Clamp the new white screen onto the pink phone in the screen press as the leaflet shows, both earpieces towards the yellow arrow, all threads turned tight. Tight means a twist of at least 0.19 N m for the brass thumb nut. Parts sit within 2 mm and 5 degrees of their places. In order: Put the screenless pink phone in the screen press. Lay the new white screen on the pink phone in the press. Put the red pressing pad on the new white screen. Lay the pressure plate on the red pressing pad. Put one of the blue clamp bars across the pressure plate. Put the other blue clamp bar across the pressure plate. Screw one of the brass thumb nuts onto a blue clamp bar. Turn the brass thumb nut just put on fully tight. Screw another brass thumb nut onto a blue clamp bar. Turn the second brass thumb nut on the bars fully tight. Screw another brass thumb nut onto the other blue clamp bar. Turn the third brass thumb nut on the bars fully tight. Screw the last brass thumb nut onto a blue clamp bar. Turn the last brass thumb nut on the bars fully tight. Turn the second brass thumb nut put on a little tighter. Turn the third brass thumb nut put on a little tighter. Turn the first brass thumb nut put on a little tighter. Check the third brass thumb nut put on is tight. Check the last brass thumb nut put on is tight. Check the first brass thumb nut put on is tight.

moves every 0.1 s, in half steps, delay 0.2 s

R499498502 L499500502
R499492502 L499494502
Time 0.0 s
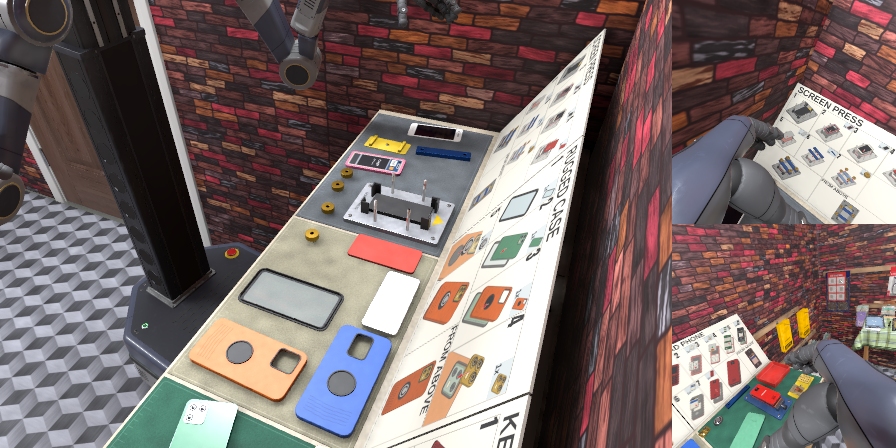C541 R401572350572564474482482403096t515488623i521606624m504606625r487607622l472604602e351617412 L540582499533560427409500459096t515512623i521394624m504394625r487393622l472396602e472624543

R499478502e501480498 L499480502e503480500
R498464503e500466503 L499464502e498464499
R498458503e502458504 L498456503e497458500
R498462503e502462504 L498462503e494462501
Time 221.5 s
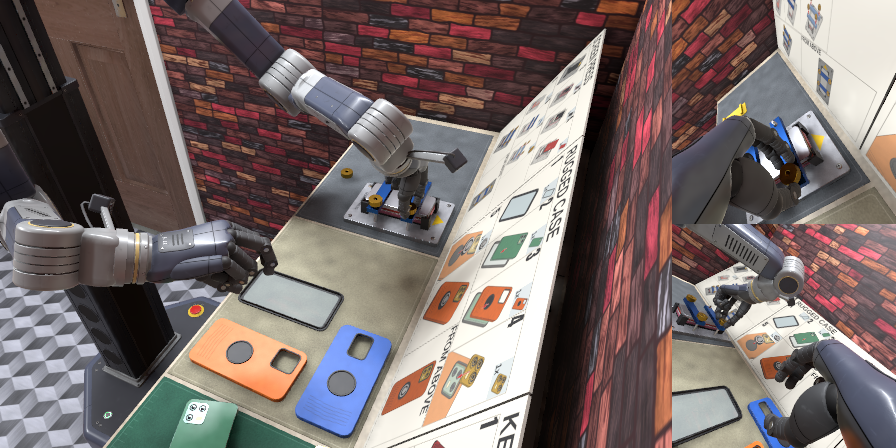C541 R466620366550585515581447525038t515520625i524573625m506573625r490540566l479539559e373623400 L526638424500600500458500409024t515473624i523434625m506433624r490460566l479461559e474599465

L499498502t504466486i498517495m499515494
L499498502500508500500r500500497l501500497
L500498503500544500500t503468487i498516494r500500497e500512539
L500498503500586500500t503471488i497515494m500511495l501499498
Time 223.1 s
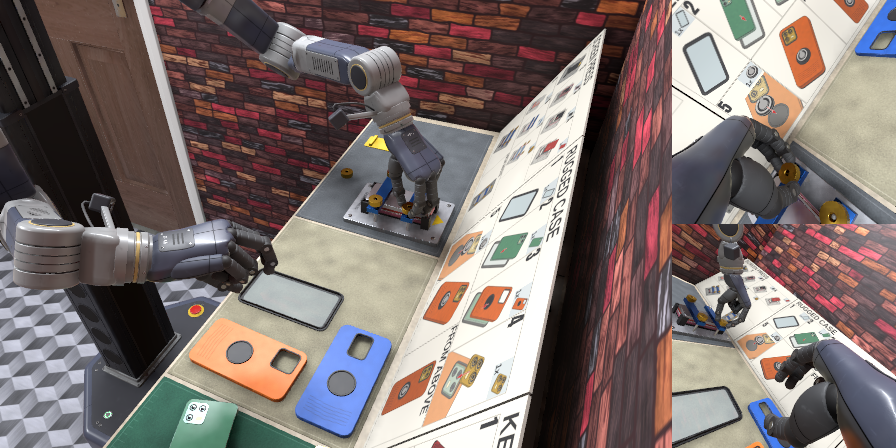C541 R466620367550585515581447525038t515520625i524573625m506573625r490540566l479539559e373623399 L526639424500600501452499588018t515469624i524437625m506437625r490458556l478458551e472598509

L497500500497602500500t502481494
L497498500497604500500
L496498499497586500500e550450432
L497496498500546500500
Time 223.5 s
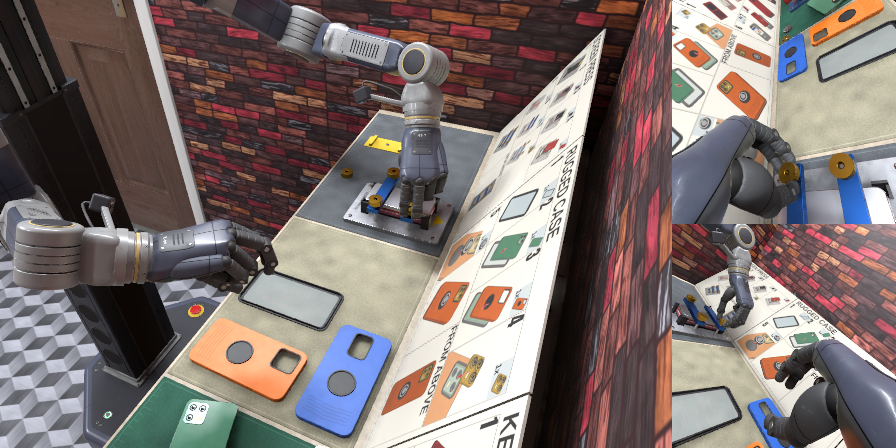C541 R466620366550585515581447525038t515520625i524573625m506573625r490540566l479539559e373623400 L527639424500600500525500597017t515469624i524437625m505437624r490457556l478458551e483589499

hold
hold
hold
L497500500500454500500t501489497i499506498m500504498
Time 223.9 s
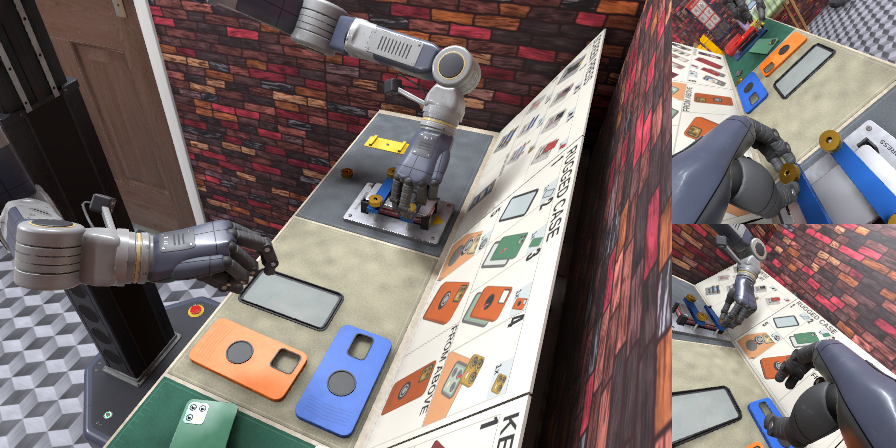C541 R466620366550585515581447525038t515520625i524573625m506573625r490540566l479539559e373623400 L526638424500600500553500585017t515470624i524437625m505437624r490457556l478458551e487585495

L497500500500410500500t500499500i500501500m500501500
L498498503500398500500t501501500i500498500m500498500
L499500502500400500500t501503500i500497500m500497500e449538552
L500500500500402500500t501504500i500496500m500497500
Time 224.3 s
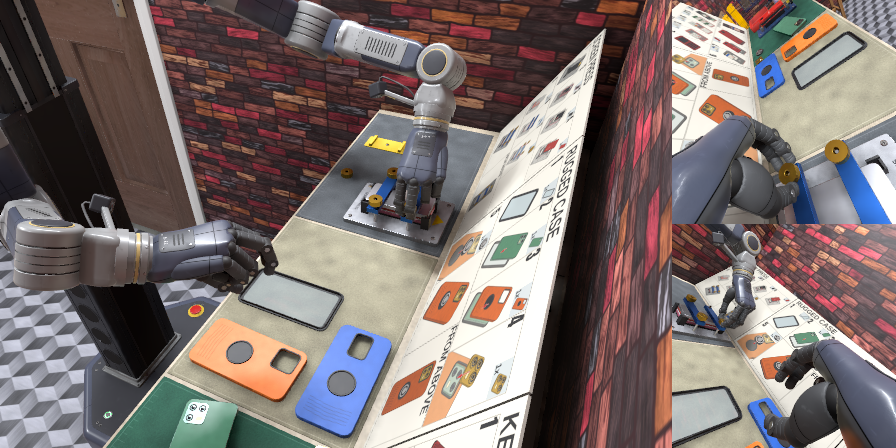C541 R466620366550585515581447525038t515520625i524573625m506573625r490540566l479539559e373623400 L526639424500600501513499599019t513471624i524437625m506436625r490457556l478458551e478592505

L498498499498404499500t501506500i500494500m500495500r500501502l500501501
L498498499498404499500i499494500m500495500r500501504l500502504
L498498499500404500500i499496500l501503504
L498498499501400498500m501498500r500501506l501501505
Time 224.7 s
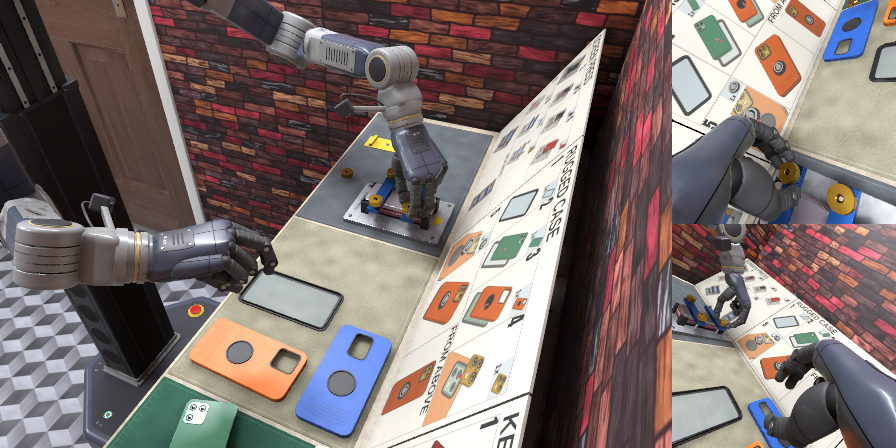C541 R466620366550585515581447525038t515520625i524573625m506573625r490540566l479539559e373622400 L526639424499600500443500582029t515475624i524431625m506431625r490458557l478459551e469600509

L498498499501396498500e499524438
L497498500501392498500r500500504l500500503
L499500502502390501500r500500502
L497502500502392501500r500500502l500500502e532486405
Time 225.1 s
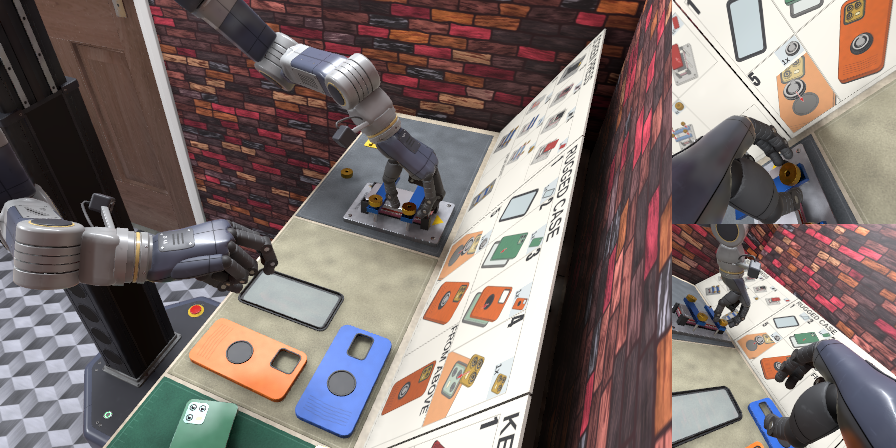C541 R466620366550585515581447525038t515520625i524573625m506573625r490540566l479539559e373623400 L527638424500600499402500521034t515477624i523429625m506429625r490459563l479460557e468606497

L497500500503392500500
L497498500502390501500
L497498500502390501500r500501501l501500501
L494498501503408502500e518462415
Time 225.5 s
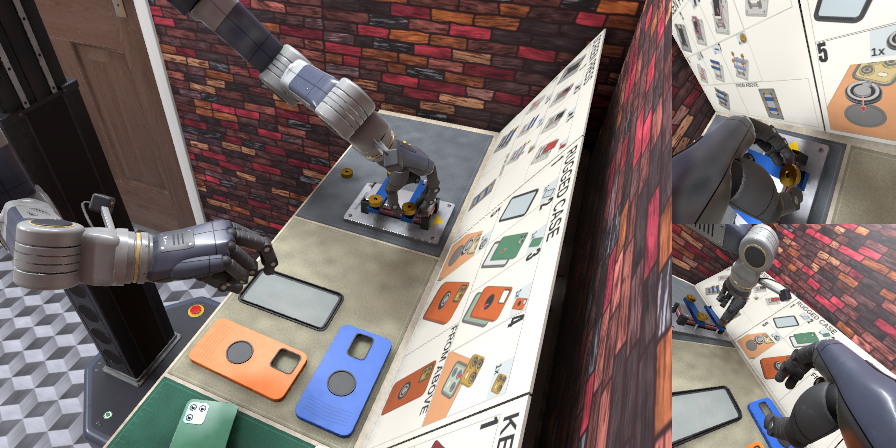C541 R466620366550585515581447525038t515520625i524573625m506573625r490540566l479539559e373623400 L527639424501600499418500443034t515477624i523429625m507429625r490459565l478461559e473603477

L493498500502452501500
hold
hold
hold
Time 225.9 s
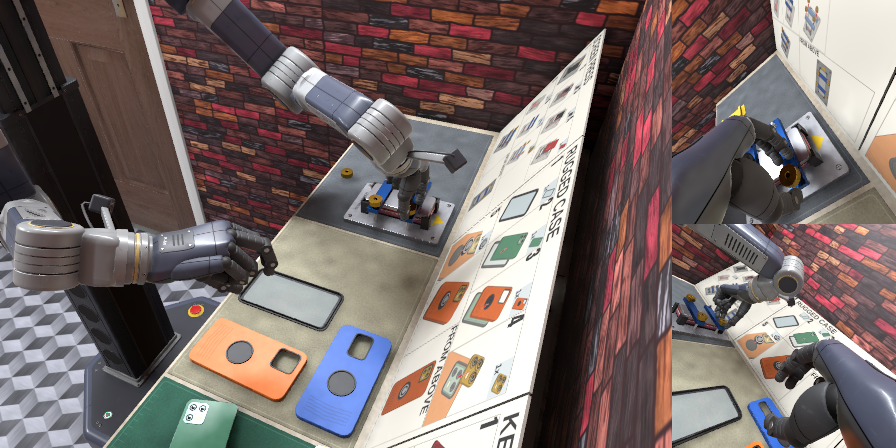C541 R466620366550585516581447525038t515520625i524573625m506573625r490540566l479539559e373623400 L526638424500600500458500409034t515477624i523429625m507429625r490460566l479461560e475598466

hold
Lt500498500i500501500m500502500
Lt500490500i500510500m500510500
Lt500494499i500502500m500502500
Lt500500501m500501500
